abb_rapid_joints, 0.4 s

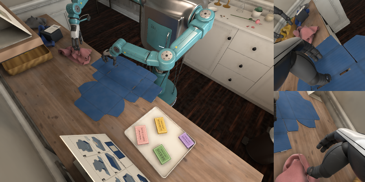R joints -63 115 59 91 -66 40 153, 553 -346 934, 0 0 -100, 76 65 0, 55, tips 15 12 124, 21 82 125, 4 82 125. L joints 76 3 -84 80 69 -52 -3, 456 -149 851, -1 -3 -100, -20 98 -3, 49, tips 16 -16 124, 21 -79 125, 4 -81 125. Torso joints 268. Base. Camera 910 531 1575, -45 -41 -80, -70 71 3
T_ROB_R: MoveAbsJ [-62.9,115.0,58.5,90.9,-66.3,40.2,153.5], vmax, fine, tool0;
T_ROB_R: g_MoveTo 55.0;
T_ROB_R: Set_thumb [14.8,11.8,124.0];
T_ROB_R: Set_index [21.2,81.9,125.1];
T_ROB_R: Set_middle [4.4,81.7,125.0];
T_ROB_L: MoveAbsJ [76.1,2.7,-83.6,79.7,69.3,-52.2,-3.3], vmax, fine, tool0;
T_ROB_L: g_MoveTo 48.7;
T_ROB_L: Set_thumb [15.5,-16.5,124.2];
T_ROB_L: Set_index [20.6,-78.9,125.3];
T_ROB_L: Set_middle [4.3,-81.3,124.8];
Set_torso [267.5];
Set_base [0.0,0.0,0.0];

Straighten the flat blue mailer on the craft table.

T_ROB_R: MoveAbsJ [-63.0,115.0,58.5,90.9,-66.3,40.1,153.5], vmax, fine, tool0;
T_ROB_R: g_MoveTo 55.4;
T_ROB_R: Set_thumb [14.9,11.6,124.0];
T_ROB_R: Set_index [21.2,82.1,125.1];
T_ROB_R: Set_middle [4.4,81.1,125.0];
T_ROB_L: MoveAbsJ [72.4,22.9,-80.2,101.9,69.5,-52.9,13.4], vmax, fine, tool0;
T_ROB_L: g_MoveTo 36.9;
T_ROB_L: Set_thumb [15.4,-22.2,124.1];
T_ROB_L: Set_index [20.6,-71.6,125.3];
T_ROB_L: Set_middle [4.3,-74.6,124.9];
